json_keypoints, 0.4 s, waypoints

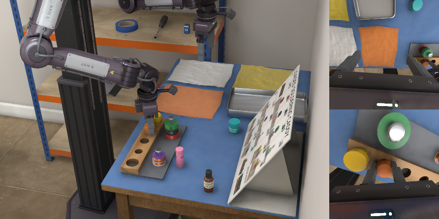R 234 -141 825, 0 0 -100, 53 -85 0, 34. L 360 107 1024, 0 0 -100, 0 -100 0, 110. Base. Camera 809 -1360 1755, -33 78 -54, 93 37 -4
{"right": {"points": [233.5, -141.5, 944.9, 219.3, -118.7, 824.9, 248.1, -164.3, 824.9]}, "left": {"points": [359.8, 107.1, 1143.5, 359.6, 42.2, 1023.5, 359.6, 172.2, 1023.6]}, "base": [0.0, 0.0, 0.000]}

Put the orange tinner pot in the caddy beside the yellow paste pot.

{"right": {"points": [233.1, -141.4, 944.4, 214.9, -112.0, 824.4, 251.8, -170.6, 824.4]}, "left": {"points": [360.1, 107.1, 1143.5, 359.9, 42.1, 1023.5, 359.8, 172.1, 1023.5]}, "base": [-0.1, -0.1, 0.000]}
